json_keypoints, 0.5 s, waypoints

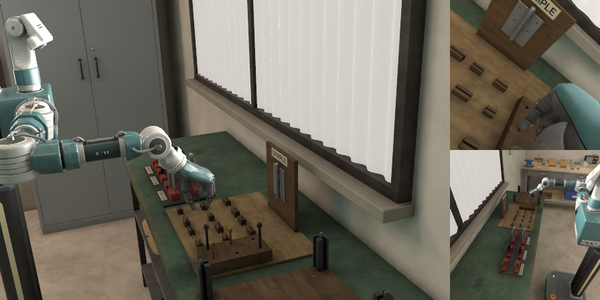R 458 -509 939, 0 0 -100, 100 1 0, 12, tips 15 28 125, 15 66 126, 7 44 74, -10 41 66, -22 39 59. Base. Camera 187 -1647 1490, 28 90 -33, 95 -31 -6
{"arm": {"points": [457.9, -508.9, 1059.2, 442.3, -508.8, 939.1, 474.1, -508.6, 939.2], "thumb": [15.0, 28.3, 124.7], "index": [15.4, 66.3, 126.1], "middle": [6.6, 43.9, 73.8], "ring": [-9.7, 40.6, 65.7], "little": [-21.6, 38.9, 59.5]}, "base": [0.0, 0.0, 0.000]}

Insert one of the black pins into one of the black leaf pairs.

{"arm": {"points": [457.6, -551.8, 1037.9, 442.2, -552.2, 917.8, 474.0, -552.0, 918.0], "thumb": [14.9, 28.4, 124.7], "index": [15.8, 66.3, 126.0], "middle": [6.6, 43.8, 73.5], "ring": [-9.8, 40.7, 65.5], "little": [-21.0, 39.0, 58.7]}, "base": [-0.1, -0.1, 0.000]}
